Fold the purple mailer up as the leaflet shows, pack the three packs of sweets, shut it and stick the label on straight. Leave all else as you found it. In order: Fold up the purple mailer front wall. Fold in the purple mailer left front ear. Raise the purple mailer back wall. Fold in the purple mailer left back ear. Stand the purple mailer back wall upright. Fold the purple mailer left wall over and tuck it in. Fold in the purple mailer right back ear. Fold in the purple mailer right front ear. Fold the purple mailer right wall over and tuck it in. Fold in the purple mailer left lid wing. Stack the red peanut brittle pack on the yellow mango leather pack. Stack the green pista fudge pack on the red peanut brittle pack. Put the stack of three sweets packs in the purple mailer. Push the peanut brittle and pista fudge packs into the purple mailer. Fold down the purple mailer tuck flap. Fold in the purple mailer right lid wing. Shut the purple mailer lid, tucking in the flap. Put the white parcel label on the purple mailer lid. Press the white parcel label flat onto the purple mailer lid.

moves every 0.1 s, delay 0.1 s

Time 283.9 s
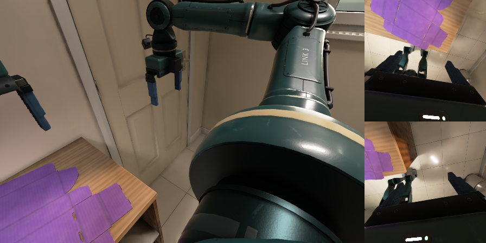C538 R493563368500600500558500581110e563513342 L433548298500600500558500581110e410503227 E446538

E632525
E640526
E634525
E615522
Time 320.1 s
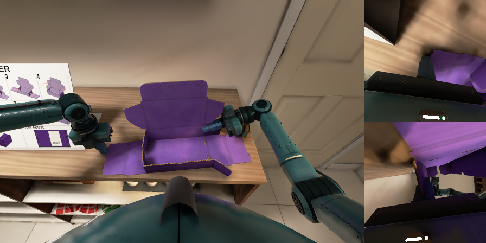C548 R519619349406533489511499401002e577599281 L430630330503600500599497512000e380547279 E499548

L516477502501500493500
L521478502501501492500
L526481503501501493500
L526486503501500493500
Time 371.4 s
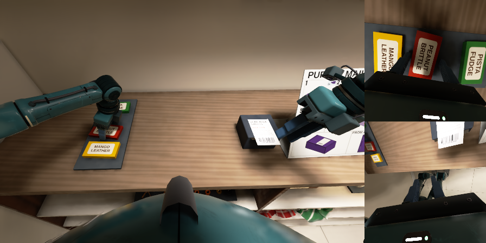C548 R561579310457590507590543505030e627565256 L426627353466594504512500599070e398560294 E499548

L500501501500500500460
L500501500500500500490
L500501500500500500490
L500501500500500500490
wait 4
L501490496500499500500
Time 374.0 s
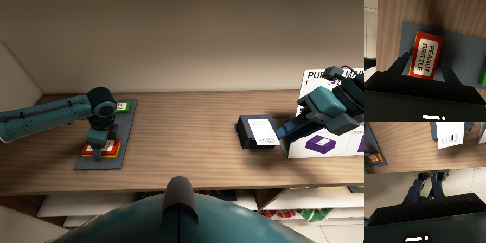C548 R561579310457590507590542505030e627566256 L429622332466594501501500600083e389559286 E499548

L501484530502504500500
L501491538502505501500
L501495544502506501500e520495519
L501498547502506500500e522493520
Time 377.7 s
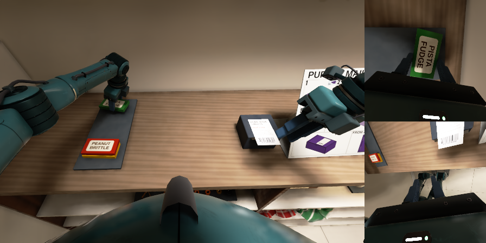C548 R561579310457590507590543505030e627565256 L427621385466593514522493597061e421556307 E499548

L501488447497494500500e454498480
L502497438497493499500e457504476
L502501434496492499500e462504475
L502501434496492500500e468503476
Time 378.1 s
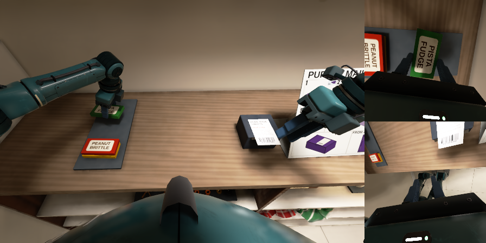C548 R561579310457590507590543505030e627565256 L428614364466593510515495599061e402554299 E499548

L502503438496493500500e473504477
L502504444497493500500
L501507460498495500500
L500511476498497500500
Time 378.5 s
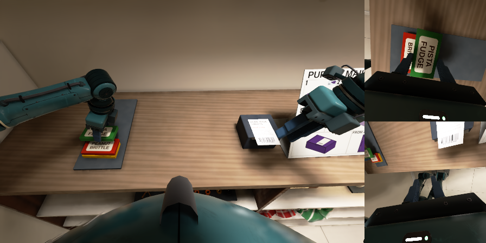C548 R561579310457590507590543505030e627565256 L429615338466594503504498600061e390556289 E499548

L500511489
L500508497500499500529
L500505499
L500503500
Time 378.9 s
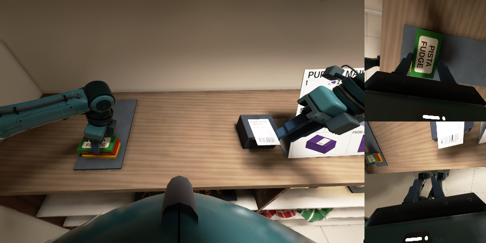C548 R561579310457590507590543505030e627565256 L429619332466594501501499600066e388558286 E499548

hold
hold
hold
hold
hold
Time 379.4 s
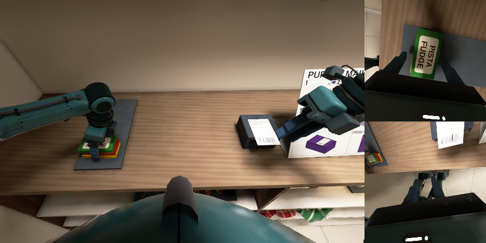C548 R561579310457590507590542505030e627565256 L429620332466594501501499600090e388558286 E499548

L500506500
L499512500
L499516500
L499516500
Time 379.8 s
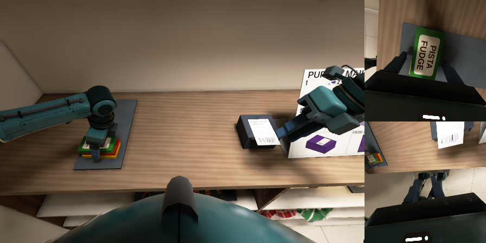C548 R561579310457590507590542505030e627565256 L429623332466594501501499600090e388559286 E499548

L499513500
L499509500500500500460
L500505500500500500460
L500501500500500500460
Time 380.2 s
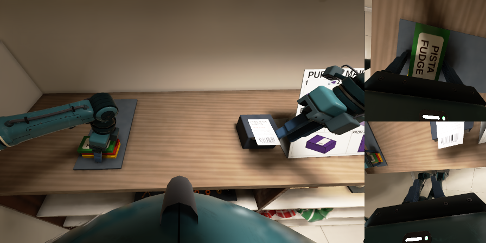C548 R561579310457590507590542505030e627565256 L428628332466594501501500600081e389562286 E499548

L500500500500500500460
L500500500500500500460
L500500500500500500490
L500500500500500500490
L500500500500500500490
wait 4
L500491500
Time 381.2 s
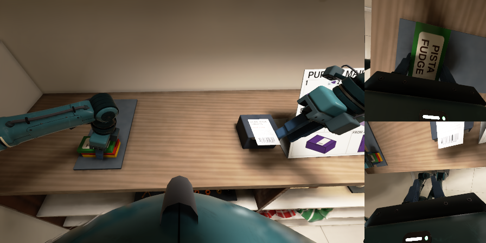C548 R561579310457590507590542505030e627565256 L429628332466594501501500600062e389562286 E499548

L500482500
L500474500500501500500e496487501
L500470499500502500500e495484501
L497471496500507500500
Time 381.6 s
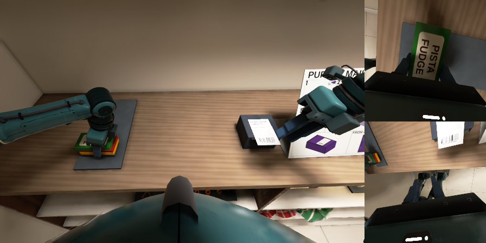C548 R561579310457590507590542505030e627565256 L429622332466594501502500600062e388559286 E499548

L494475492500513500500
L491480489500520500500
L489484486499526500500
L487487484499529500500
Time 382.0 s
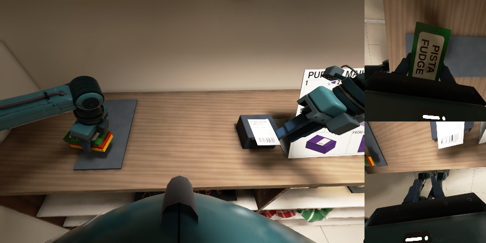C548 R561579310457590507590543505030e627565256 L426611329467594508521499598062e383553281 E499548

L487487484500530500500
L487487484500530500500
L487487483500530500500
L487487483500530500500
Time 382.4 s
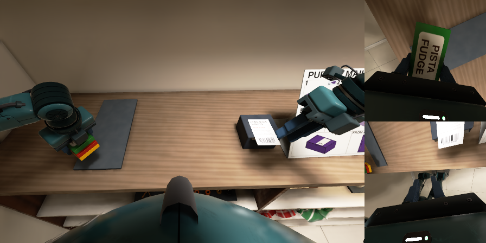C548 R561579310457590507590543505030e627565256 L420605322473594521562500579062e373548268 E499548

L487487484500530500500
L487486484500530500500
L488486484500529500500
L488487485500528500500
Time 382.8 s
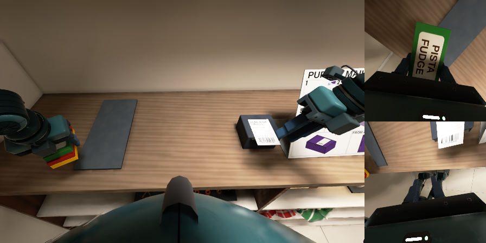C548 R561579310457590507590543505030e627565256 L415600315485594531590500543062e366542248 E499548

L489488487501526499500
L492491490501520499500
L494494493500513500500
L497497497500506501500
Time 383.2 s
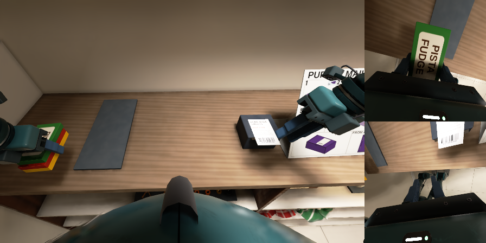C548 R561579310457590507590543505030e627565256 L410595309498594535600499507062e365536230 E499548

hold
hold
hold
B500499500
B500497500
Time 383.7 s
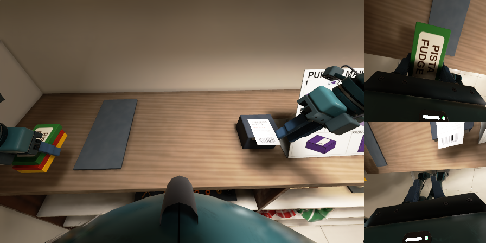C548 R561579310457590507590542505030e627565256 L409594308499594535600500501062e365535228 E499548

B500496500
B499495500
B499494501
B499493501
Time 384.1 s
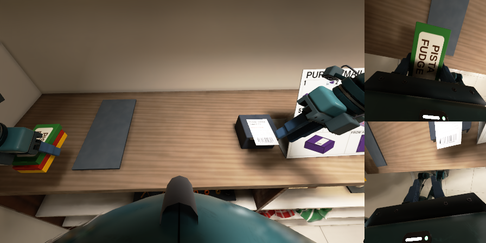C548 R561579310457590507590542505030e627565256 L409594308499594535600500501062e365535228 E499548

B500492500
B500490500
B499489501
B499488501
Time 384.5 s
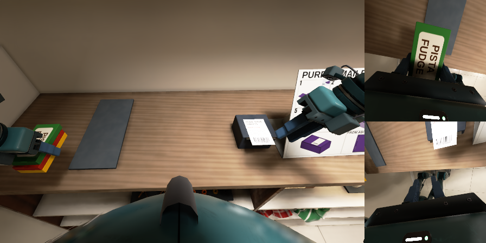C548 R561579310457590507590542505030e628565256 L409594308499594535600500501062e366535228 E499548

B499487501
B499485501
B499484501
B499483501
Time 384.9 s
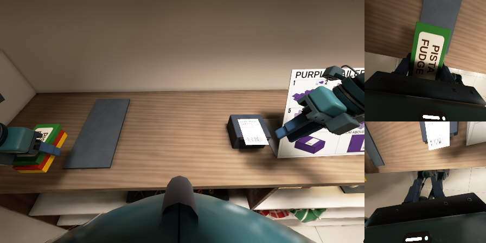C548 R561579310457590507590542505030e627565256 L409594308499594535600500501062e365535228 E499548

B498482501
B498481501
B499480501
B499479501
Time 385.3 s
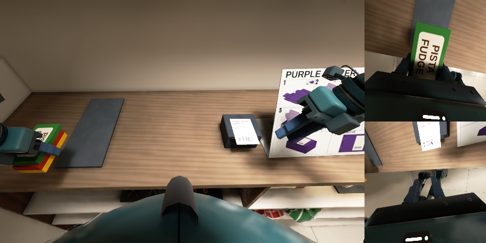C548 R561579310457590507590542505030e627565256 L409594308499594535600500501062e365535228 E499548

B498478502
B498477502
B498476501
B498475501
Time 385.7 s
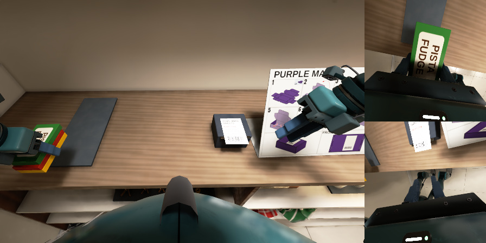C548 R561579310457590507590542505030e627565256 L409594308499594535600500501062e365535228 E499548

B498474502
B498473502
B498472502
B498471502
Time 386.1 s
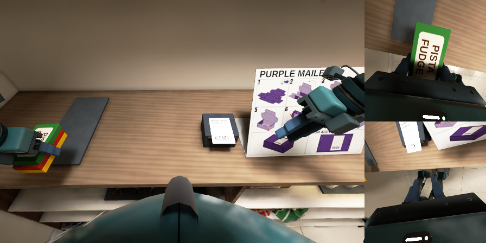C548 R561579310457590507590542505030e627565256 L409594308499594535600500501062e365535228 E499548

B498470502
B498469501
B498469501
B497468502
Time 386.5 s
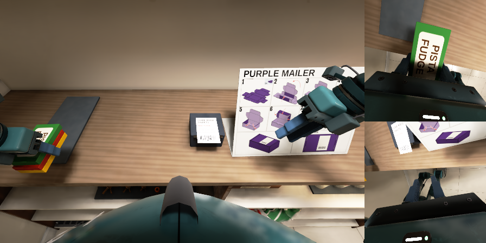C548 R561579310457590507590542505030e627565256 L409594308499594535600500501062e365535228 E499548

B497467503
B497466502
B498465502
B498465502
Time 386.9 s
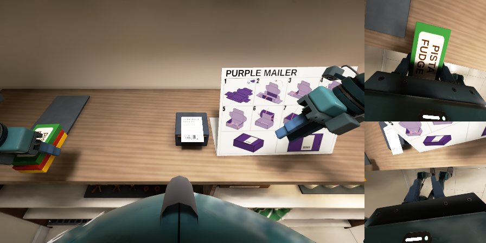C548 R561579310457590507590542505030e627565256 L409594308499594535600500501062e365535228 E499548

B497464502
B497464502
B497463503
B498463503
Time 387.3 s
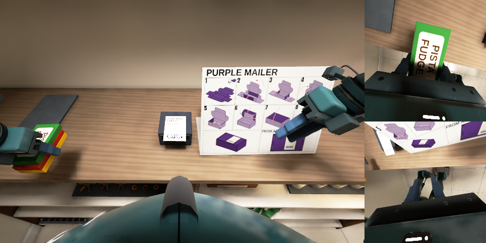C548 R561579310457590507590542505030e627565256 L409594308499594535600500501062e365535228 E499548

B497462502
B497462502
B497461502
B497461502
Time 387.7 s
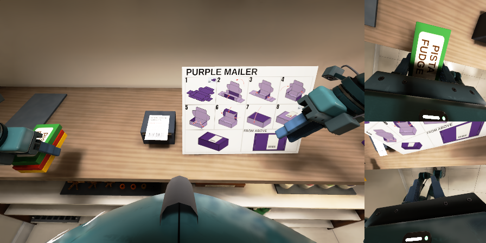C548 R561579310457590507590542505030e627565256 L409594308499594535600500501062e365535228 E499548

B497460503
B497459503
B497459502
B497460502
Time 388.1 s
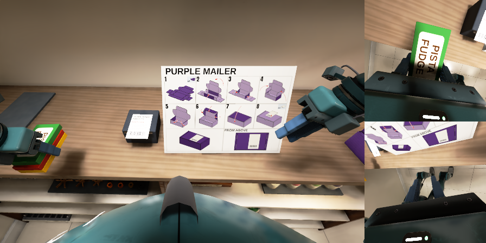C548 R561579310457590507590542505030e627565256 L409594308499594535600500501062e365535228 E499548

B497459503
B497459503
B497459502
B497460502
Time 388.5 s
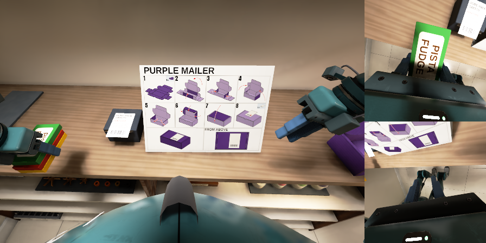C548 R561579310457590507590542505030e627565256 L409594308499594535600500501062e365535228 E499548

B497459503
B497459503
B497459502
B497459502
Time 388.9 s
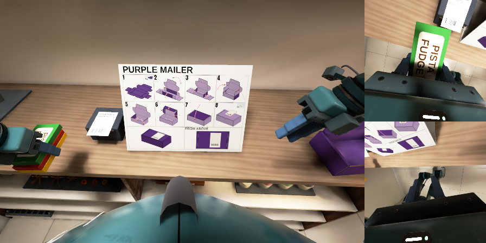C548 R561579310457590507590542505030e627565256 L409594308499594535600500501062e365535228 E499548

B497458503
B497459503
B497459503
B497459502
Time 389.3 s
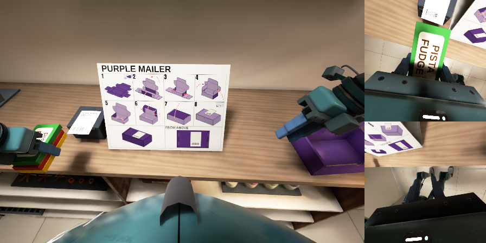C548 R561579310457590507590542505030e627565256 L409594308499594535600500501062e365535228 E499548

B497459502
B497460502
B497461503
B497461503
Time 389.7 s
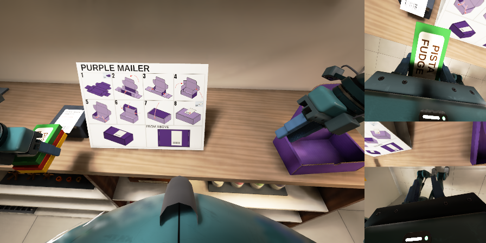C548 R561579310457590507590543505030e627565256 L409594308499594535600500501062e365535228 E499548

B497461502
B497461502
B497461502
B497462503
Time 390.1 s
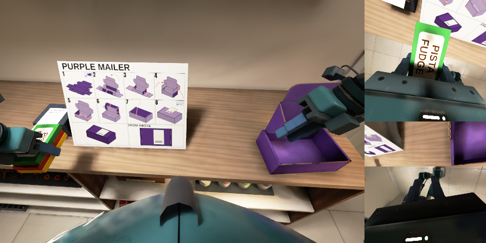C548 R561579310457590507590543505030e629565256 L409594308499594535600500501062e367535228 E499548

B498463503
B498464502
B497464502
B497464502
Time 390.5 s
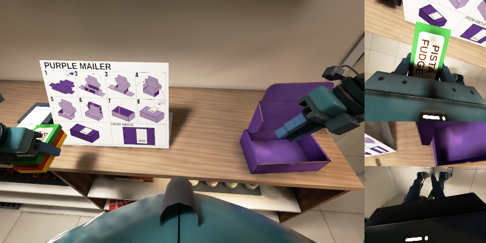C548 R561579310457590507590542505030e627565256 L409594308499594535600500501062e365535228 E499548

B497465502
B498466502
B498467502
B498467502
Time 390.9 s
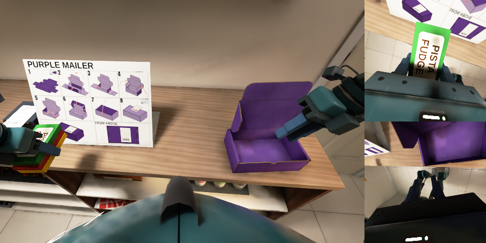C548 R561579310457590507590542505030e627565256 L409594308499594535600500501062e365535228 E499548

B497468502
B497469502
B498470502
B498471502
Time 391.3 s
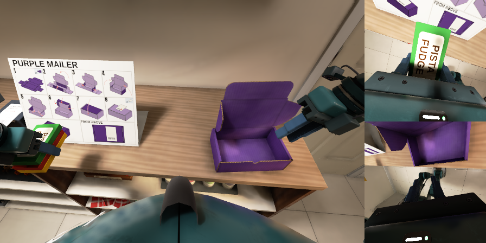C548 R561579310457590507590543505030e627565256 L409594308499594535600500501062e365535228 E499548

B498472502
B498473502
B498473501
B498474501
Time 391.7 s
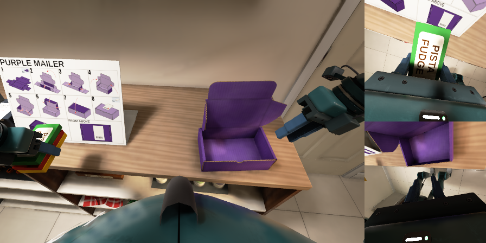C548 R561579310457590507590542505030e627565256 L409594308499594535600500501062e365535228 E499548

B498475502
B498477502
B498477501
B499478501
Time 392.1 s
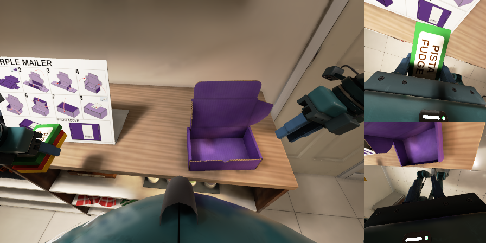C548 R561579310457590507590542505030e627565256 L409594308499594535600500501062e365535228 E499548

B499480501
B498481501
B498482501
B499483501
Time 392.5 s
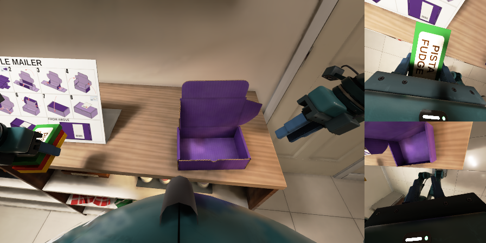C548 R561579310457590507590542505030e628565256 L409594308499594535600500501062e366535228 E499548

B499484501
B499485501
B499486501
B499487501
